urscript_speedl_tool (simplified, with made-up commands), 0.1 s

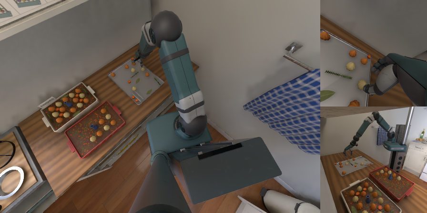R -163 688 650, -2 100 0, -43 -1 90, 46, tips 15 16 124, 21 77 125, 4 77 125. Base. Camera 790, 0 93 36, 100 0 0

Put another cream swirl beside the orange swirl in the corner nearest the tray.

speedl(in_tool([-0.010, 0.013, 0.085, 0.00, 0.00, 0.00]), a=5)
rq_move(132)
set_thumb([0.000, 0.000, 0.000])
set_index([0.000, 0.000, 0.000])
set_middle([0.000, 0.000, 0.000])
set_base([0.000, 0.000, 0.00])
